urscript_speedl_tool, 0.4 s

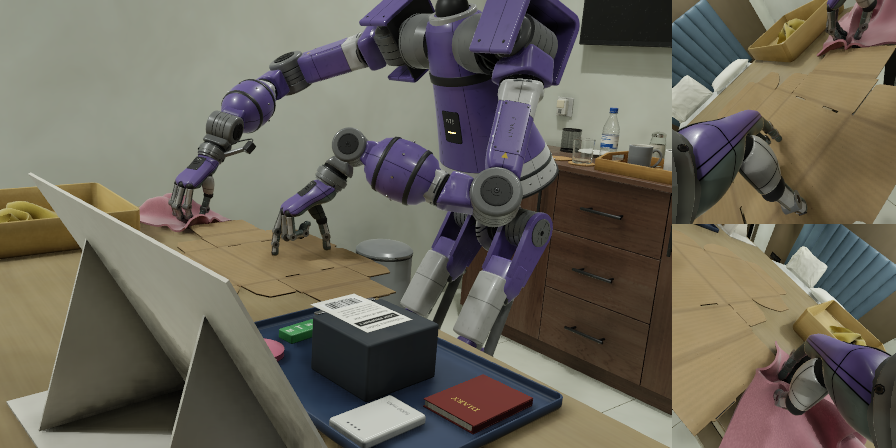R -300 399 1560, 0 100 0, -59 0 -81, 18, tips 16 35 122, 21 66 124, 4 70 124, -12 69 122. L -53 398 1353, 6 100 1, 96 -7 28, 62, tips 15 5 124, 15 -100 125, 6 -43 75, -10 -40 66. Base. Camera 417, 1 25 97, 100 -4 0

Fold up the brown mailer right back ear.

speedl(in_tool([0.000, 0.000, 0.000, 0.00, 0.00, 0.00]), a=5) # right
rq_move(237) # right
set_thumb([0.000, 0.010, 0.001]) # right
set_index([0.000, -0.011, 0.000]) # right
set_middle([0.000, -0.010, 0.002]) # right
set_ring([0.000, -0.011, 0.000]) # right
speedl(in_tool([0.000, 0.000, 0.000, 0.00, 0.00, 0.00]), a=5) # left
rq_move(91) # left
set_thumb([0.000, 0.000, 0.000]) # left
set_index([-0.002, 0.003, 0.002]) # left
set_middle([0.000, 0.000, 0.000]) # left
set_ring([0.000, 0.000, 0.000]) # left
set_base([0.000, 0.000, 0.000])
